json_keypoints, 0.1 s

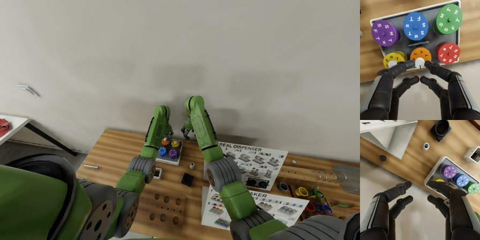R 533 12 244, 0 0 -100, -53 85 0, 32, tips 18 -24 147, 18 24 147, -18 24 147, -18 -24 146. L 551 186 140, 0 0 -100, 25 97 0, 17, tips 18 16 147, 18 -18 146, -18 -8 143, -18 8 143. Base. Camera 110 13 882, 63 10 -77, 16 -99 0
{"right": {"points": [532.1, 11.8, 364.4, 546.4, -10.3, 244.4, 518.9, 34.2, 244.4], "thumb": [18.2, -24.3, 146.8], "index": [18.4, 24.1, 146.7], "middle": [-18.4, 23.7, 146.5], "ring": [-18.4, -23.8, 146.5]}, "left": {"points": [551.1, 186.2, 260.4, 555.5, 203.9, 140.3, 546.4, 168.0, 140.4], "thumb": [18.4, 15.5, 146.7], "index": [18.4, -17.5, 146.2], "middle": [-18.4, -8.3, 143.4], "ring": [-18.4, 7.9, 143.5]}, "base": [0.0, 0.0, 0.000]}

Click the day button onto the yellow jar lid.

{"right": {"points": [532.4, 11.8, 364.3, 546.7, -10.5, 244.3, 518.9, 34.5, 244.3], "index": [18.4, 24.9, 146.8], "middle": [-18.4, 23.8, 146.4], "ring": [-18.4, -23.5, 146.4]}, "left": {"points": [552.5, 187.3, 256.1, 555.0, 197.8, 136.0, 549.7, 176.3, 136.1], "thumb": [18.4, 8.9, 144.3], "index": [15.4, -7.6, 142.4], "middle": [-18.4, -8.0, 143.3], "ring": [-18.4, 7.6, 143.4]}, "base": [-0.1, -0.1, 0.000]}
